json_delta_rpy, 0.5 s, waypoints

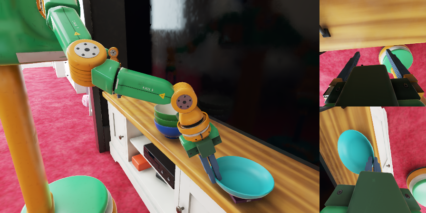R 335 -504 47, 37 -15 -92, -86 31 -40, 4. L 342 265 64, 0 0 -100, 0 -100 0, 80. Camera 15 -775 372, 48 81 -34, 86 -51 1

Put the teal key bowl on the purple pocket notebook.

{"right": {"position": {"x": -0.3, "y": -1.5, "z": -11.9}, "rotation": {"roll": -0.5, "pitch": -0.2, "yaw": 0.0}, "grip": 0.26}, "left": {"position": {"x": -0.3, "y": 0.5, "z": -0.2}, "rotation": {"roll": -0.1, "pitch": 0.0, "yaw": 0.0}}}
